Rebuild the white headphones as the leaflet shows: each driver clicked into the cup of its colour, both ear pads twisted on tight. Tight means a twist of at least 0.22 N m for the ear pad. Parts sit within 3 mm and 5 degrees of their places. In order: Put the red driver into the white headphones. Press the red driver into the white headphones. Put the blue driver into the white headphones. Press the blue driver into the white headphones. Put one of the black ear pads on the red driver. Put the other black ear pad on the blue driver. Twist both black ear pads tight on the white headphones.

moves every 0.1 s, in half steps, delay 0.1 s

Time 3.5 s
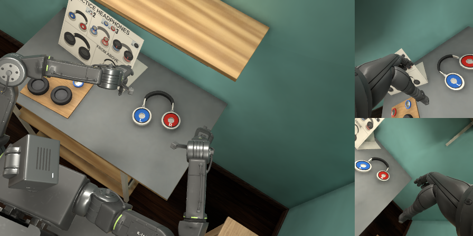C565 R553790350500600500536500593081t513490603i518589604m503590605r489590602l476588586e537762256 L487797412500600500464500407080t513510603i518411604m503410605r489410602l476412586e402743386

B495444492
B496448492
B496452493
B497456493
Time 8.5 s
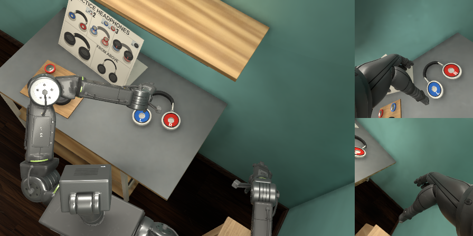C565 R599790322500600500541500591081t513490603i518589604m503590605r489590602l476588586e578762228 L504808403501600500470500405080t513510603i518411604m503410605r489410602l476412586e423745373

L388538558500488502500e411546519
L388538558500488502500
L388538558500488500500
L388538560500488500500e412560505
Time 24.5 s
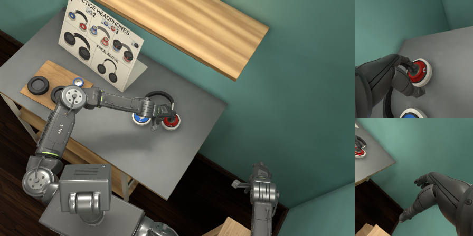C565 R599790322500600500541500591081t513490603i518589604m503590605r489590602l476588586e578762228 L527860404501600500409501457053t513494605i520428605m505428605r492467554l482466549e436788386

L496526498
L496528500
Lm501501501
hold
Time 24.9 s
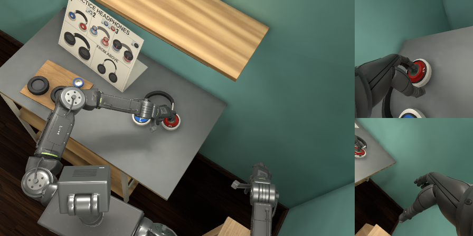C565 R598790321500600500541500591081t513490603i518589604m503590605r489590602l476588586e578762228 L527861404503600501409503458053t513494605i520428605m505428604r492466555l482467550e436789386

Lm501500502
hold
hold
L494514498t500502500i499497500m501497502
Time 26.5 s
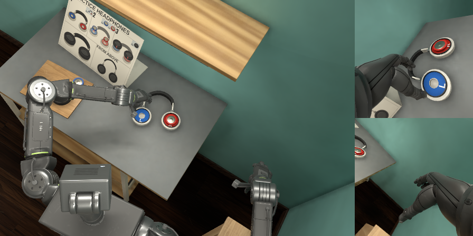C565 R599790322500600500541500591081t513490603i518589604m503590605r489590602l476588586e578762228 L497849417500600500425500434066t513500605i520422605m506421606r492466555l482467550e412780386

L377500553500466500500e421500479
L377500553500466500500e423500476
L377500553500466502500
L377498553500466502500
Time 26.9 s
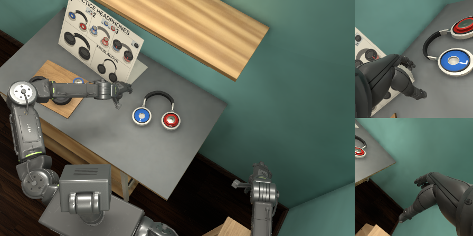C565 R599790322500600500541500591081t513490603i518589604m503590605r489590602l476588586e578762228 L476849426501600500440500420066t513500605i520422605m506421606r492466555l482467550e396780382

L377498553500466502500
L379500553500466500500
L377500553500466500500e448508471
L379500553500468502500e454504471
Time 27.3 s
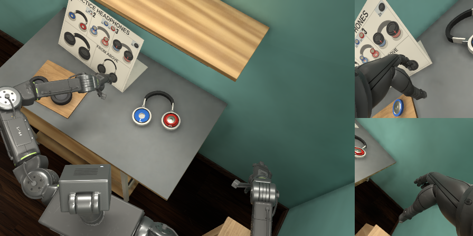C565 R599790322500600500541500591081t513490603i518589604m503590605r489590602l476588586e578762228 L455849436501600500457500410066t513500605i520422605m506421606r492466555l482467550e384782377

L379498551500468502500e463500476
L383498549500468502500
L391498546500470500500
L414498537502476500500
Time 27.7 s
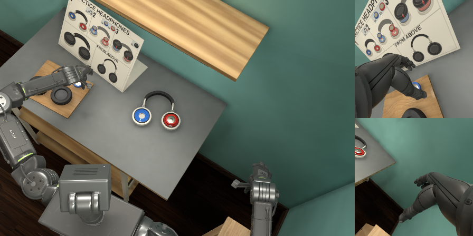C565 R598790322500600500541500591081t513490603i518589604m503590605r489590602l476588586e578762228 L434849445500600499476499403066t513500605i520422605m506421606r492466555l482467550e377783372

L438500526502482500500
L467504514
L486508505
L496508500
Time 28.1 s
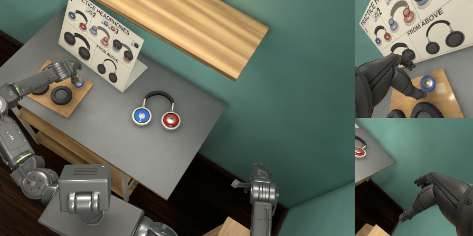C565 R598790322500600500541500591081t513490603i518589604m503590605r489590602l476588586e578762228 L424850449501600500485500401066t513500605i520422605m506421606r492466555l482467550e374784370

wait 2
L500500498
hold
L500500498
hold
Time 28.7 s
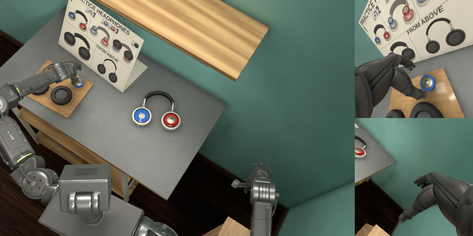C565 R598790322500600500541500591081t513490603i518589604m503590605r489590602l476588586e578762228 L424851450500600500485500401066t513500605i520422605m506421606r492466555l482467550e374785370

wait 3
L500500496
hold
hold
L500498498
hold
hold
L498508500
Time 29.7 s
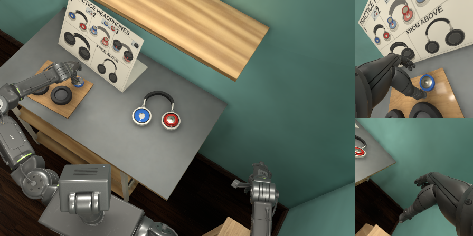C565 R598790322500600500541500591081t513490603i518589604m503590605r489590602l476588586e578762228 L424851449500600500485500401066t513500605i520422605m506421606r492466555l482467550e374785370

L498520500
L498540500
L500554500
L500558498
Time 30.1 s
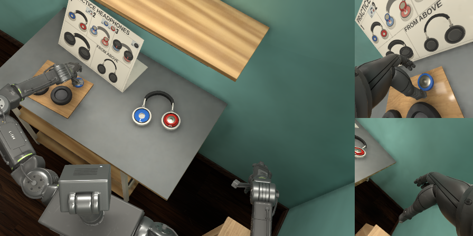C565 R598790322500600500541500591081t513490603i518589604m503590605r489590602l476588586e578762228 L424855450500600500485500401066t513500605i520422605m506421606r492466555l482467550e375786371

L500552498500500500500
L498538498
L498524498
hold
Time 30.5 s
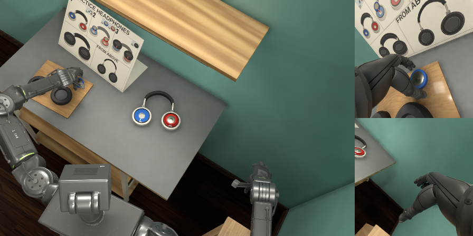C565 R598790322500600500541500591081t513490603i518589604m503590605r489590602l476588586e578762228 L424864450500600500485500401066t513500605i520422605m506421606r492466555l482467550e377789373

L500502498
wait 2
Lt500495500i500506500m500505500
Lt500489500i500512500m500511500
Lt500488500i500512500m500512500
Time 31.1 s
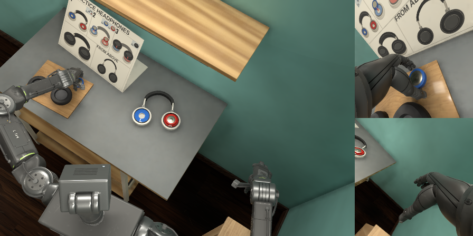C565 R598790322500600500541500591081t513490603i518589604m503590605r489590602l476588586e578762228 L424865450500600500485500401063t513499605i519423605m506422606r492466555l482467550e377789373

Lt500491500i500505500m500505500
Lt500501500m500504500
Lt500496500i500503500m500503499
Lt501489499i500507500m499506499r500500498l500500498
Lt501482497i500508499m499507498
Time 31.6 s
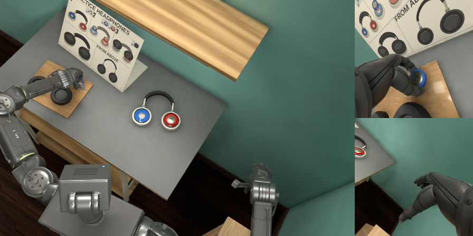C565 R598790322500600500541500591081t513490603i518589604m503590605r489590602l476588586e578762228 L424865450500600500485500401046t513491605i520433605m506433606r492466555l482467550e377789373

Lr500500497l501500498
Lt501482497i499510498m500509498l501500498
L498492498r500500498
L500484498i499510499r500500498l500500498
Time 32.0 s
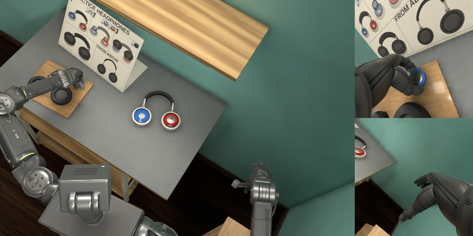C565 R598790322500600500541500591081t513490603i518589604m503590605r489590602l476588586e578762228 L424865450500600500485500401043t513489604i520434605m505433605r492467552l483467547e377789373

L500466498r500500498l500500498
L500444498
L508432492500502500500r500500498l500499498
L523430487500506500500
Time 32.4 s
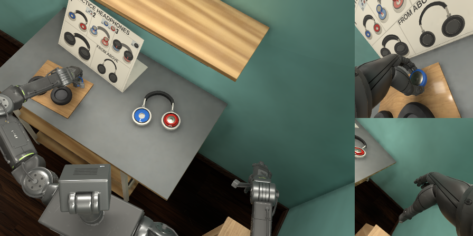C565 R598790322500600500541500591081t513490603i518589604m503590605r489590602l476588586e578762228 L424860450500600500485500401042t513489604i520434605m505434605r492467550l483467545e376788372

L548446475500514500500
L574464462500522500500r499499499l500499499
L595480453500528500500
L607490446500532500500
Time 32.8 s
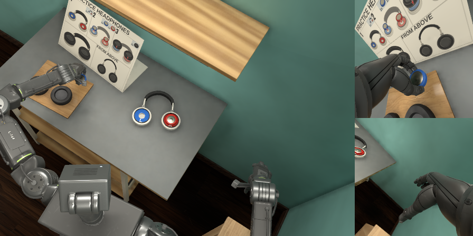C565 R598790322500600500541500591081t513490603i518589604m503590605r489590602l476588586e578762228 L431850446500600500479500402042t513489604i520434605m505434605r492467548l482466543e375785371

L611494444500534500500e537488524
L614496442498534500500t500483497r500499499l500499500
L612496442498534500500
L612496442498532500500
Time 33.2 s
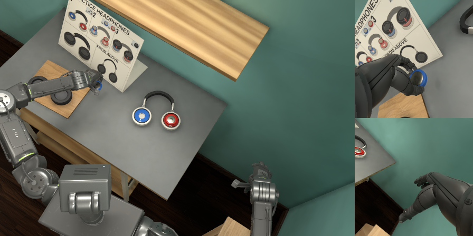C565 R598790322500600500541500591081t513490603i518589604m503590605r489590602l476588586e578762228 L450849437499600500460500408042t513489604i520434605m505434605r491466548l482465543e381784375

L612498442500534498500
L614498442500534498500e562494530
L614496442500534498500e566488528
L614496442500532500500
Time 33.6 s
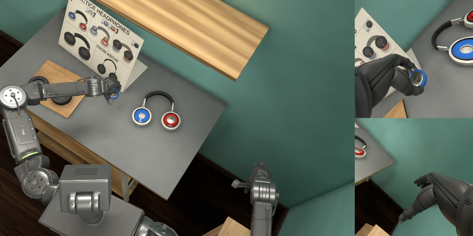C565 R599790322500600500541500591081t513490603i518589604m503590605r489590602l476588586e578762228 L470849428499600500443500418042t512489604i520434605m505434605r492465547l482465543e390783380

L610496442500532498500
L603496446500532498500
L587496453500526498500
L564496466500520500500e553496511
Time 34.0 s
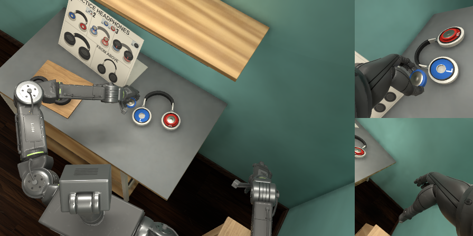C565 R599790322500600500541500591081t513490603i518589604m503590605r489590602l476588586e578762228 L490848418499600500428500431042t512489604i520434605m505434605r492465547l482465543e402782385

L539500478500512500500t502483497i498510498m501508498r500499500e536494506
L519506489
L504508496
L498508498
